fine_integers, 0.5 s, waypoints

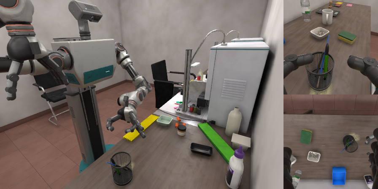R 346 -453 409, 0 0 -100, 0 100 0, 126, tips 0 -75 145, 23 74 147, 0 74 147, -23 74 147. L 501 -290 182, 26 -94 -21, -96 -26 0, 50, tips 0 34 130, 23 -100 131, 0 -33 132, -23 -102 129. Base. Camera 848 -655 538, -49 79 -37, 86 51 -5
34561,-45308,40904,1,-31415,-29,12610,0,-7534,14508,2303,7365,14673,0,7365,14673,-2303,7365,14673,50069,-29000,18204,15789,-12111,12747,4957,0,3424,12998,2303,-10036,13121,0,-3303,13192,-2303,-10237,12937,0,0,0

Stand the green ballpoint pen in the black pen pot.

34570,-45311,40910,0,-31411,-13,12610,0,-7528,14510,2303,7361,14675,0,7361,14675,-2303,7361,14675,46319,-24672,22087,15726,-12117,12727,5086,0,3436,12986,2303,-10309,12859,0,-3267,13127,-2303,-10209,12964,2,19,-2
